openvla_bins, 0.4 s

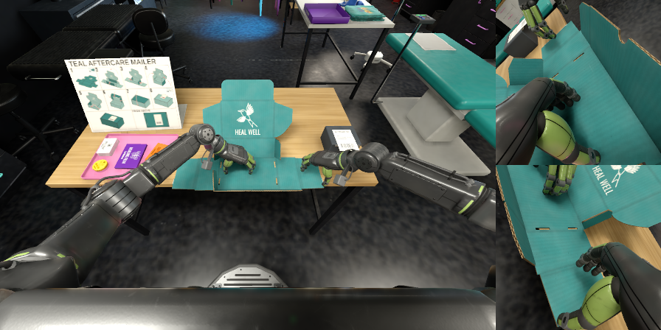R 245 39 692, 1 58 82, -68 -59 43, 76, tips 15 1 124, 21 93 126, 4 93 125, -13 93 122, -28 95 107. L -37 24 738, 1 57 82, -100 3 -1, 80, tips 16 1 125, 21 -94 125, 4 -93 125, -13 -95 122, -28 -96 107. Base. Head 0 54. Camera 1431, 0 -58 -81

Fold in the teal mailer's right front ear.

126 188 93 128 152 162 202 128 128 128 128 128 128 128 128 128 128 128 128 128 128 128 128 128 128 128 128 128 209 128 128 128 128 128 128 128 128 128 128 128 128 128 128 128 128 128 128 128 128
